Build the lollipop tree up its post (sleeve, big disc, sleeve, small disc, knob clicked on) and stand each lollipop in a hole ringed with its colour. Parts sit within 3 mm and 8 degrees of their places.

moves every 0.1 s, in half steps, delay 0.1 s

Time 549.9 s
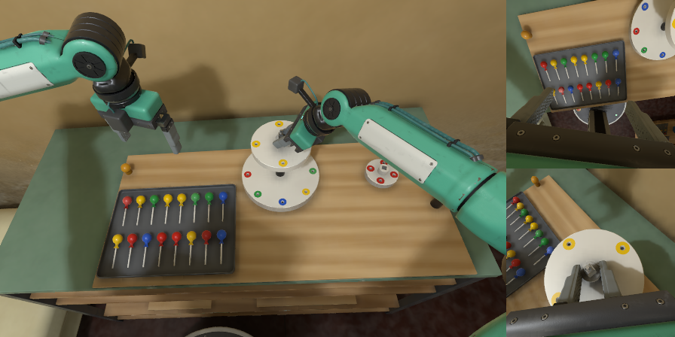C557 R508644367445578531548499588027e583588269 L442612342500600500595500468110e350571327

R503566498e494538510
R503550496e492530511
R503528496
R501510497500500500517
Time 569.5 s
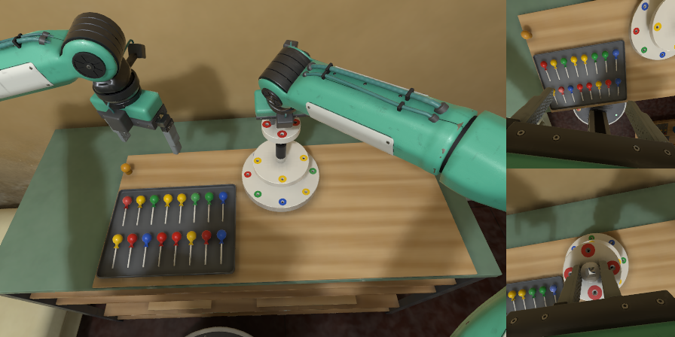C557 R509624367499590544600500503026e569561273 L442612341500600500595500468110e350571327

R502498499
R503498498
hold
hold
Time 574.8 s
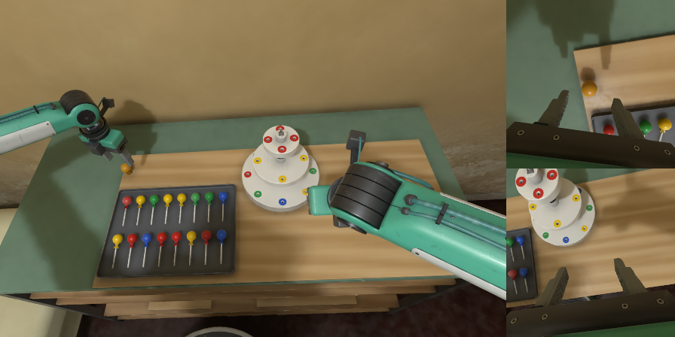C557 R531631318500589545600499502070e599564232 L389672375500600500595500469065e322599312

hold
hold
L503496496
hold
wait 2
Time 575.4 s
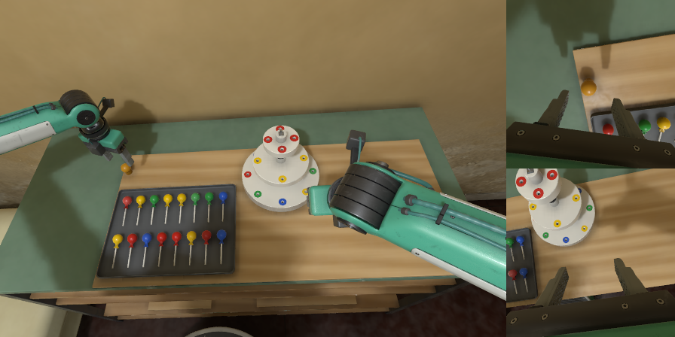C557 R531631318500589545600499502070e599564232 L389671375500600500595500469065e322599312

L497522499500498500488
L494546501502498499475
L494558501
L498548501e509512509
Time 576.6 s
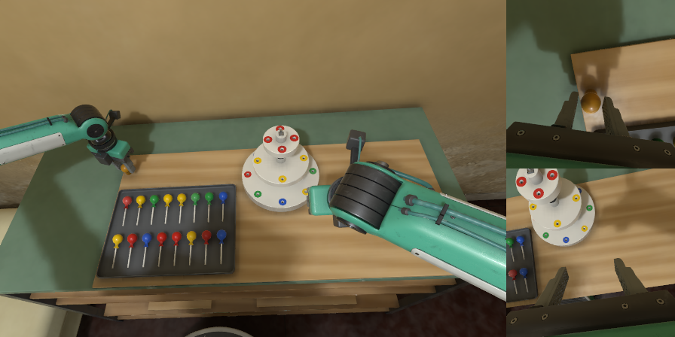C557 R531631318500589545600499502070e599565232 L388684376501600501595499470029e323602313

hold
L501494497
L503470498
L511442496
L538424495
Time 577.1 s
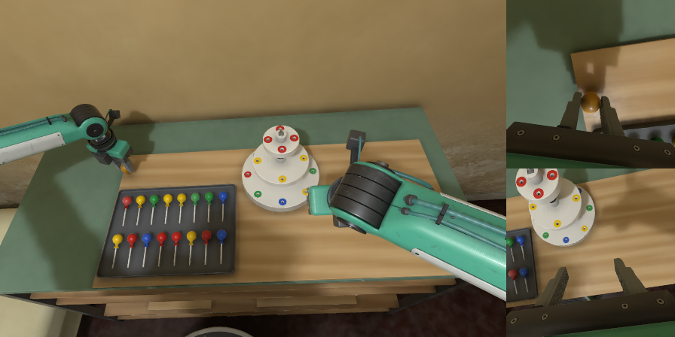C557 R531631318500589545600499502070e599565232 L389682376501600501595500470028e323601313

L563422490
L570440491
L557464491
L533484493
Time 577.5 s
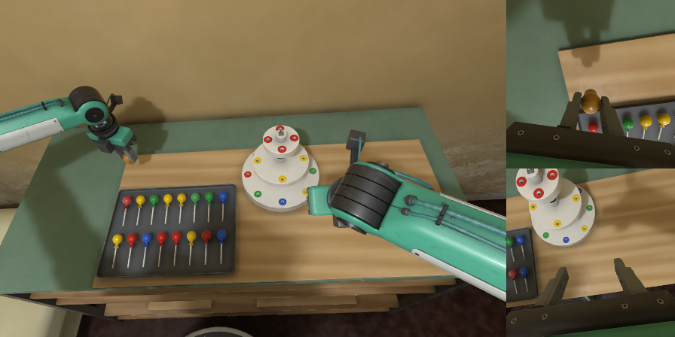C557 R531631318500589545600499502070e599564232 L399667374501600501595500470028e326597316

L511492496
L501498497500500500500
L499498498
L503498498
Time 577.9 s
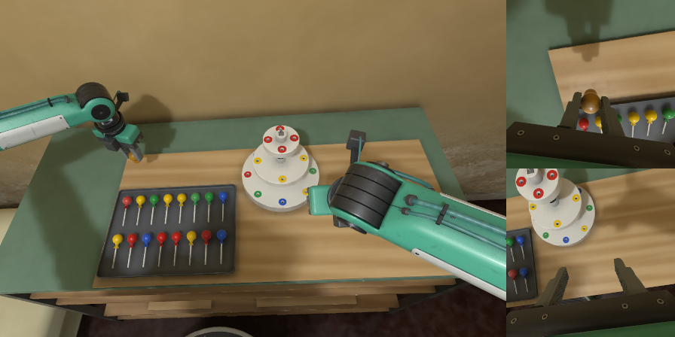C557 R531631318500589545600499502070e599565232 L403665374501600501595500470028e329597318

L520488496e517492514
L544478492e528484521
L574466489
L595460486
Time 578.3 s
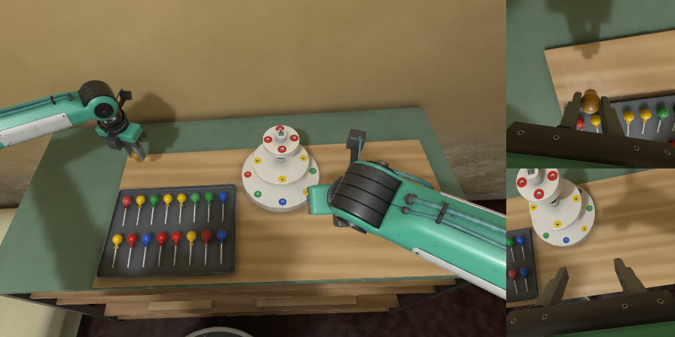C557 R531631318500589545600499502070e599564232 L407663373501600501595500470028e331595320

L607454486
L606456485
L606456485e583480543
L604456486e589476540
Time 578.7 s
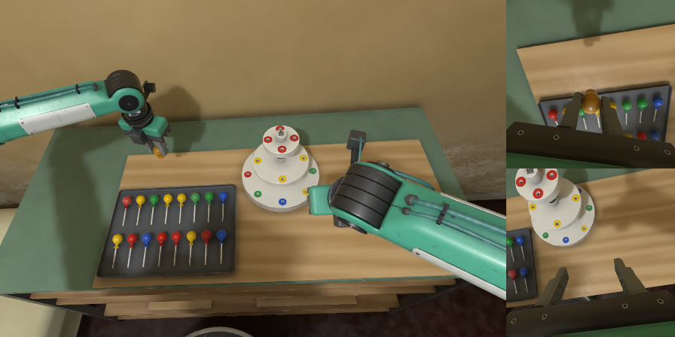C557 R531631318500589545600499502070e599564232 L428655370500600500595500470028e344592328

L604456486500502500500e587474534
L606456485
L606456485
L606456485
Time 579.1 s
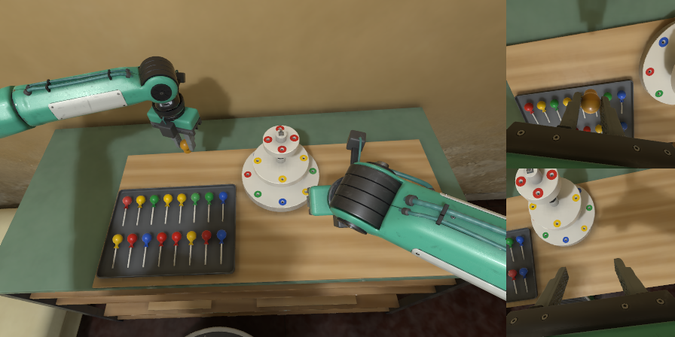C557 R531631318500589545600499502070e599564232 L450647367500600500595500469028e362587335

L606456485e601476517
L604456486
L604456486
L604456486
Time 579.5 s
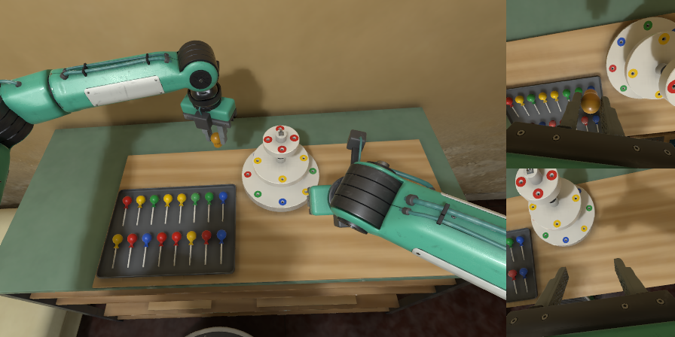C557 R532631318500589545600499502070e599564232 L472638364500600500595500469028e382582338

L602458487
L601460488e606480489
L595466493e606484485
L588472502e604492481
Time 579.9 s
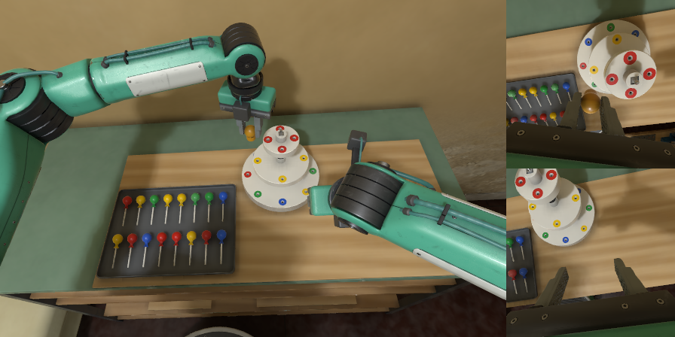C557 R532631318500589545600499502070e599564232 L494629362500600500595500469028e404579337

L566492516e586502482
L544506526
L519506522
hold
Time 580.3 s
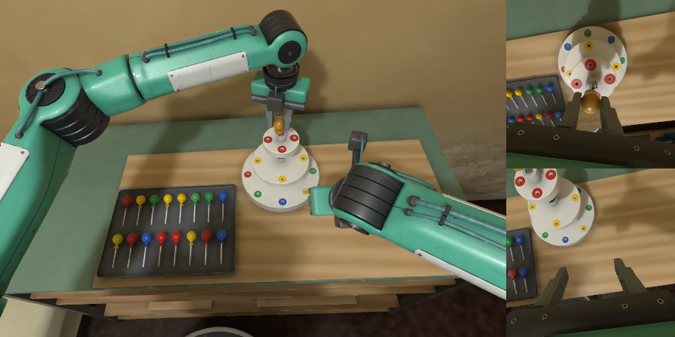C557 R532632317500589545600499502070e599564232 L509627364500600500595500469028e421578333

hold
L496498497
hold
L498504497
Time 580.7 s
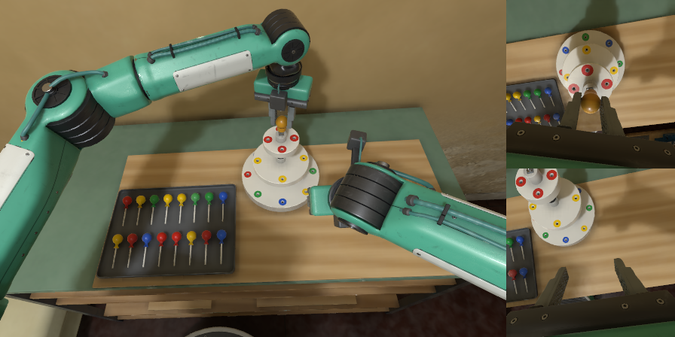C557 R532631318500589545600499502070e599564232 L510627365500600500595500469028e422578333

L496508497
L495510498
L495510498
L495514498
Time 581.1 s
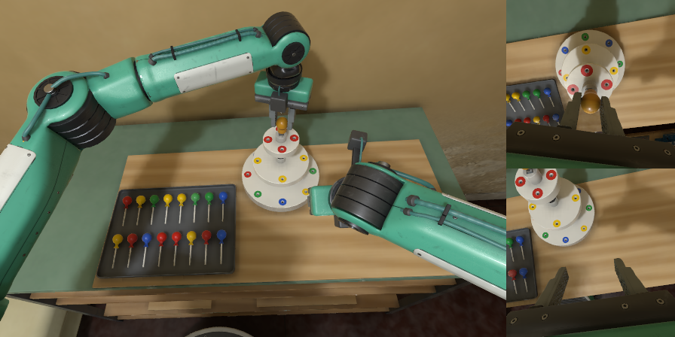C557 R532631318500589545600499502070e599564232 L510628365500600500595500469028e422579333

L497498499
hold
hold
hold
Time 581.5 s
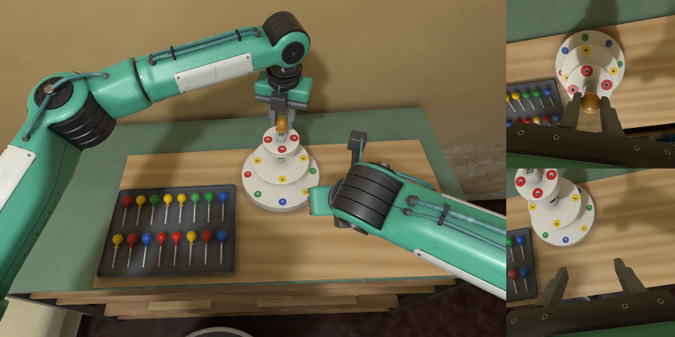C557 R532631317500589545600499502070e599564232 L510628365500600500595500469028e422579333

hold
L496498497
hold
L496496497
L496494497
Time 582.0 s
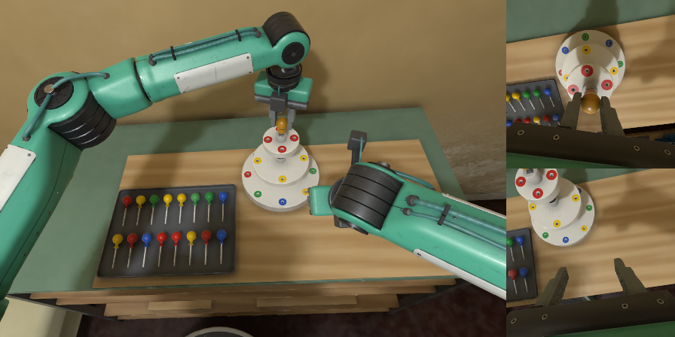C557 R532631318500589545600499502070e599564232 L510629365500600500595500469028e422579333

hold
L497496499
hold
hold
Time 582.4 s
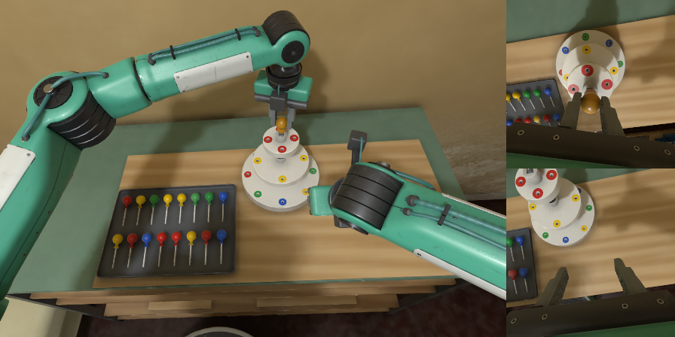C557 R532631318500589545600499502070e599564232 L510628365500600500595500469028e422579333

hold
hold
L494498497
hold
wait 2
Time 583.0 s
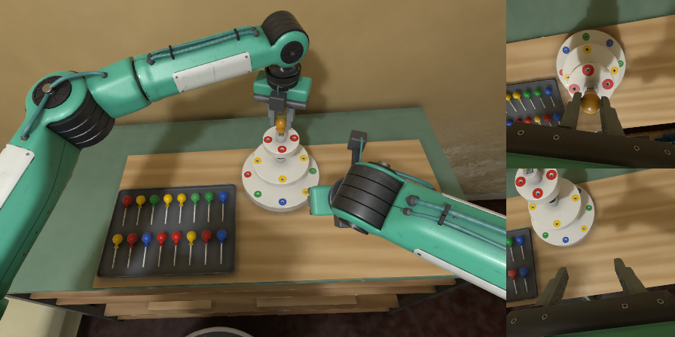C557 R532631318500589545600499502070e599564232 L510628365500600500595500469028e421579333

hold
L496502497
L496504497
L497506499
L497506499
